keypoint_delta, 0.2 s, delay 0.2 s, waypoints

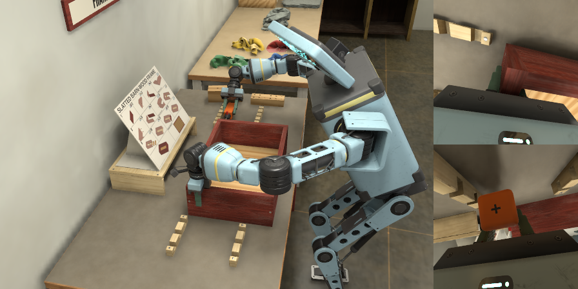R 27 1043 1892, -19 62 -76, 97 0 -24, 42. L -100 1045 1219, -1 100 0, 24 0 97, 19. Base. Camera 1117, -2 55 84, 100 3 0

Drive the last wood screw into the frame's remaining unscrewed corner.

R499500495510500499491500504 L499499499496501483505501519 B500500500
